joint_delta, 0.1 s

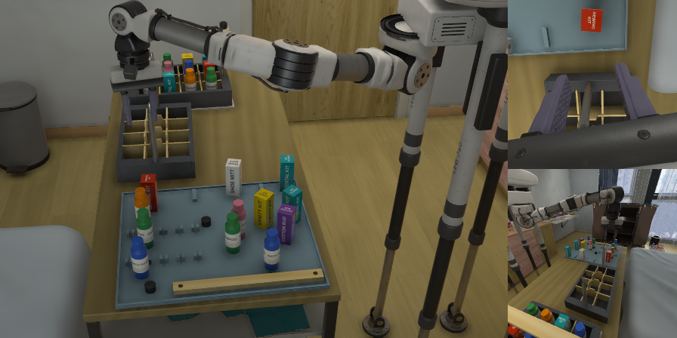R joints -36 107 91 69 -99 -102 47, 851 40 225, -3 16 -99, 98 18 0, 46. Torso joints 635. Base. Camera 747 1297 959, -10 -81 -58, -99 12 0

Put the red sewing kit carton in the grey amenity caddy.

R461482517538523539600500 B500500500
